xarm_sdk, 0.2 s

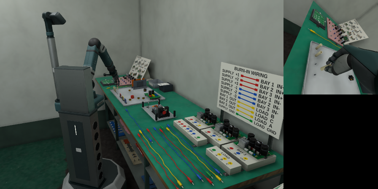R 595 -6 901, 2 -10 -100, 99 10 1, 5, tips 15 37 125, 21 57 126, 4 57 126. Base. Camera -1328 -917 1527, 90 30 -33, 31 -95 -3
arm.set_servo_cartesian([594.6, -5.9, 900.6, 179.7, 5.7, 95.8])
arm.set_gripper_position(45)
arm.move_thumb(15.2, 36.6, 124.7)
arm.move_index(21.1, 56.5, 125.6)
arm.move_middle(3.7, 56.8, 125.6)
base.move(0.0, 0.0, 0.0)

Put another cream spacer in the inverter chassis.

arm.set_servo_cartesian([561.2, -46.9, 914.5, 179.7, 5.7, 91.3])
arm.set_gripper_position(0)
arm.move_thumb(15.9, 44.4, 122.4)
arm.move_index(21.2, 51.5, 123.9)
arm.move_middle(4.3, 54.0, 124.5)
